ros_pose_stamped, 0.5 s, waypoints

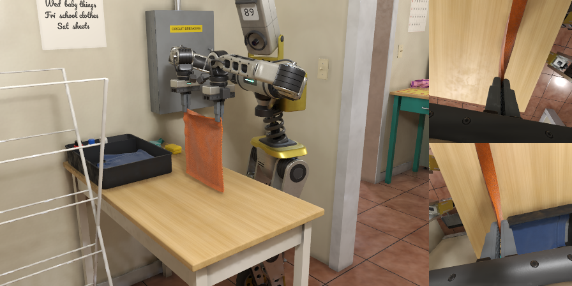R 395 -7 304, 1 0 -100, 97 26 1, 4. L 340 203 304, 0 0 -100, -97 -25 0, 3. Base. Camera 901 1529 631, -36 -89 -28, -92 38 -1
right_pose: {position: {x: 0.3946, y: -0.0070, z: 0.3040}, orientation: {x: 0.608, y: 0.794, z: 0.003, w: 0.002}}
right_gripper: {position: 0.0039}
left_pose: {position: {x: 0.3399, y: 0.2030, z: 0.3040}, orientation: {x: -0.791, y: 0.611, z: -0.001, w: 0.001}}
left_gripper: {position: 0.0025}
base: {forward: 0.0000, left: 0.0000, turn_left: 0.000}

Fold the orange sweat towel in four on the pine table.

right_pose: {position: {x: 0.3945, y: -0.0071, z: 0.3040}, orientation: {x: 0.608, y: 0.794, z: 0.002, w: 0.001}}
right_gripper: {position: 0.0000}
left_pose: {position: {x: 0.3397, y: 0.2033, z: 0.3039}, orientation: {x: -0.791, y: 0.611, z: 0.000, w: 0.000}}
left_gripper: {position: 0.0000}
